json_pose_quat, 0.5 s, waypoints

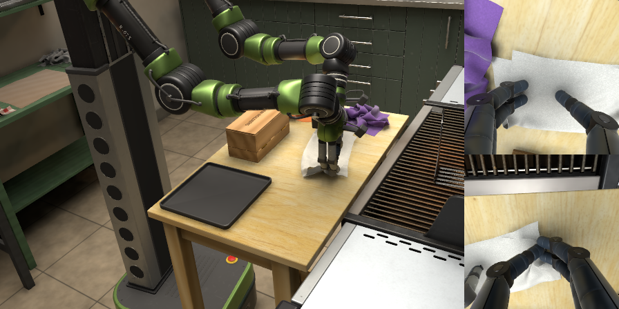R 651 -168 33, 1 4 -100, -9 -99 -4, 0, tips 0 -5 145, 12 2 147, -12 3 145. L 614 -9 18, 0 -1 -100, 10 -100 1, 38, tips 0 28 145, 12 -27 147, -12 -27 147. Base. Camera 915 -1161 687, -41 76 -51, 90 41 -11
{"right": {"position": [0.651, -0.168, 0.033], "rotation": [0.022, -0.999, 0.046, -0.003], "gripper": 0.000, "thumb": [0.000, -0.005, 0.145], "index": [0.012, 0.002, 0.147], "middle": [-0.012, 0.003, 0.145]}, "left": {"position": [0.614, -0.009, 0.018], "rotation": [0.003, 0.999, 0.050, -0.001], "gripper": 0.038, "thumb": [0.000, 0.028, 0.145], "index": [0.012, -0.027, 0.147], "middle": [-0.012, -0.027, 0.147]}, "base": [0.000, 0.000, 0.000]}

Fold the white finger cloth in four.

{"right": {"position": [0.655, -0.166, 0.042], "rotation": [0.018, -0.999, 0.035, -0.002], "thumb": [0.000, 0.026, 0.122], "index": [0.012, -0.025, 0.130], "middle": [-0.012, -0.020, 0.132]}, "left": {"position": [0.614, -0.009, 0.017], "rotation": [0.004, 0.999, 0.050, -0.001], "gripper": 0.039, "thumb": [0.000, 0.029, 0.145], "index": [0.012, -0.028, 0.147], "middle": [-0.012, -0.027, 0.146]}, "base": [-0.001, 0.000, 0.000]}
